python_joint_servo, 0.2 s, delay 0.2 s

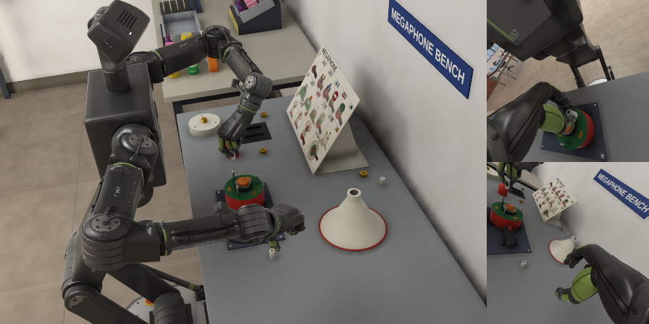R joints 64 105 -74 116 131 -41 -54, 362 -379 200, 15 16 -98, 69 69 22, 51, tips 15 13 125, 24 80 126, 6 79 125, -10 40 66, -22 39 59. L joints 91 31 -96 109 125 -79 -84, 304 56 169, 1 1 -100, 92 40 1, 6, tips 15 -36 124, 24 -57 126, 6 -56 125, -10 -42 56, -22 -41 51. Torso joints 455. Base. Camera 166 -1356 1163, 10 80 -59, 98 -18 -8
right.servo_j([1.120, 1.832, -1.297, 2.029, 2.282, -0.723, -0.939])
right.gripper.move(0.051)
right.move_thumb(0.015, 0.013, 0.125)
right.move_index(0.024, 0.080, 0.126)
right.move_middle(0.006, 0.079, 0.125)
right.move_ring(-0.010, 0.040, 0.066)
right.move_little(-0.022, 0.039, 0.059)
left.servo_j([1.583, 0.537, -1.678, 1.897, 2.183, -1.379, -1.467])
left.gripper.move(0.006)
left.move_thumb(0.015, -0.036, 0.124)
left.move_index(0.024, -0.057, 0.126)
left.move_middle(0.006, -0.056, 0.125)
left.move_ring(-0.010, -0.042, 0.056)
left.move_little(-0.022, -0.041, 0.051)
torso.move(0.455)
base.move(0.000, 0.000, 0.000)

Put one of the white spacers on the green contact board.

right.servo_j([1.120, 1.834, -1.290, 2.034, 2.278, -0.725, -0.930])
right.move_thumb(0.015, 0.014, 0.125)
right.move_index(0.024, 0.079, 0.126)
right.move_little(-0.021, 0.039, 0.059)
left.servo_j([1.554, 0.453, -1.699, 1.862, 2.155, -1.366, -1.490])
left.gripper.move(0.000)
left.move_thumb(0.017, -0.047, 0.120)
left.move_index(0.022, -0.051, 0.123)
left.move_middle(0.006, -0.051, 0.123)
left.move_ring(-0.010, -0.042, 0.057)
left.move_little(-0.022, -0.042, 0.051)
torso.move(0.453)
